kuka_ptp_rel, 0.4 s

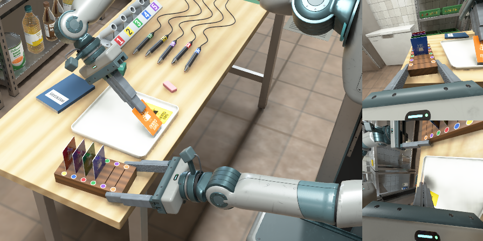R joints 50 104 -73 92 143 -82 -24, 326 -579 930, 0 71 -70, 0 -70 -71, 0. L joints 72 -22 -104 59 -108 6 6, 521 -518 881, 10 -93 -34, -99 -10 0, 88. Torso joints 674. Camera 1133 -100 1789, -66 -29 -69, -44 90 4

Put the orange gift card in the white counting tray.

R: PTP_REL {A1 -0.15, A2 -0.11, A3 -0.33, A4 -0.18, A5 0.06, A6 0.24, A7 -0.44}
L: PTP_REL {A1 -0.02, A2 0.00, A3 0.04, A4 0.01, A5 -0.06, A6 0.04, A7 0.01}
L: GRIP(77.4)
